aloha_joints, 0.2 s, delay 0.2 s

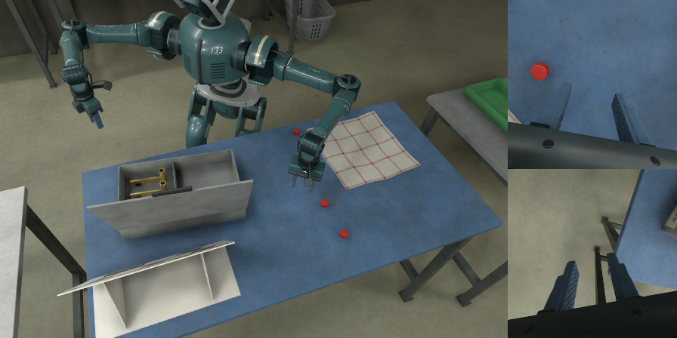R joints 104 56 -97 101 -81 94 -112, 457 -279 169, -1 0 -100, 39 92 0, 37. L joints 78 87 -79 98 -90 89 15, 387 499 94, 1 -1 -100, 7 -100 1, 52. Torso joints 354. Base. Camera 1134 599 1075, -59 -22 -77, -37 93 2
[1.361, 1.512, -1.372, 1.703, -1.578, 1.554, 0.262, 0.47, 1.824, 0.985, -1.686, 1.770, -1.407, 1.642, -1.959, 0.33, 0.354, 0.000, 0.000, 0.000]

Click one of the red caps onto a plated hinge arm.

[1.321, 1.571, -1.358, 1.491, -1.565, 1.527, -0.007, 0.47, 1.824, 0.985, -1.686, 1.770, -1.407, 1.642, -1.959, 0.33, 0.354, 0.000, 0.000, 0.000]
